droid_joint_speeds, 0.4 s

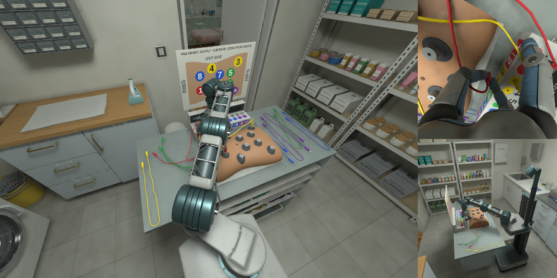R joints -38 74 64 23 -67 95 55, 619 -151 978, -3 -7 -100, 91 -42 0, 5, tips 0 -11 157, 98 0 155, 0 13 158, -97 0 155. Torso joints 596. Base. Camera 15 132 1570, 65 -27 -71, -38 -93 0

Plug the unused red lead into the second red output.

[0.09, -0.10, -0.20, 0.19, 0.07, 0.00, -0.08, 1.00, 0.000, 0.000, 0.000, 0.000, 0.000, 0.000, 0.000, 0.000, 0.000, 0.000, 0.000, 0.000, 0.000, 0.000, 0.000, 0.000]
